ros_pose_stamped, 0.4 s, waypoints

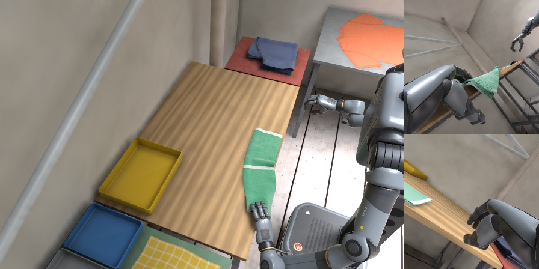R 343 -318 78, 64 1 -77, 77 2 64, 23, tips 17 27 124, 25 67 124, 6 67 125, -14 67 121. L 384 306 -23, 49 -71 -51, -28 42 -86, 82, tips 17 2 124, 28 -96 125, 6 -96 125, -17 -95 121. Base. Camera 326 991 1234, 29 -59 -75, -90 -43 0
right_pose: {position: {x: 0.3430, y: -0.3185, z: 0.0779}, orientation: {x: 0.658, y: 0.671, z: 0.242, w: 0.242}}
right_gripper: {position: 0.0229}
right_thumb: {thumb_x: 0.0171, thumb_y: 0.0273, thumb_z: 0.1235}
right_index: {index_x: 0.0253, index_y: 0.0666, index_z: 0.1245}
right_middle: {middle_x: 0.0056, middle_y: 0.0668, middle_z: 0.1245}
right_ring: {ring_x: -0.0144, ring_y: 0.0668, ring_z: 0.1211}
left_pose: {position: {x: 0.3837, y: 0.3060, z: -0.0232}, orientation: {x: -0.255, y: 0.830, z: -0.473, w: 0.149}}
left_gripper: {position: 0.0815}
left_thumb: {thumb_x: 0.0171, thumb_y: 0.0020, thumb_z: 0.1239}
left_index: {index_x: 0.0281, index_y: -0.0959, index_z: 0.1249}
left_middle: {middle_x: 0.0056, middle_y: -0.0961, middle_z: 0.1250}
left_ring: {ring_x: -0.0169, ring_y: -0.0955, ring_z: 0.1213}
base: {forward: 0.0000, left: 0.0000, turn_left: 0.000}

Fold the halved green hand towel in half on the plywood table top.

right_pose: {position: {x: 0.3431, y: -0.3185, z: 0.0779}, orientation: {x: 0.658, y: 0.671, z: 0.242, w: 0.242}}
right_gripper: {position: 0.0233}
right_thumb: {thumb_x: 0.0170, thumb_y: 0.0272, thumb_z: 0.1235}
right_index: {index_x: 0.0251, index_y: 0.0666, index_z: 0.1245}
right_middle: {middle_x: 0.0056, middle_y: 0.0667, middle_z: 0.1245}
right_ring: {ring_x: -0.0148, ring_y: 0.0668, ring_z: 0.1211}
left_pose: {position: {x: 0.3832, y: 0.3063, z: -0.0262}, orientation: {x: -0.256, y: 0.830, z: -0.472, w: 0.149}}
left_gripper: {position: 0.0797}
left_thumb: {thumb_x: 0.0172, thumb_y: 0.0011, thumb_z: 0.1239}
left_index: {index_x: 0.0281, index_y: -0.0937, index_z: 0.1245}
left_middle: {middle_x: 0.0056, middle_y: -0.0945, middle_z: 0.1240}
left_ring: {ring_x: -0.0170, ring_y: -0.0953, ring_z: 0.1212}
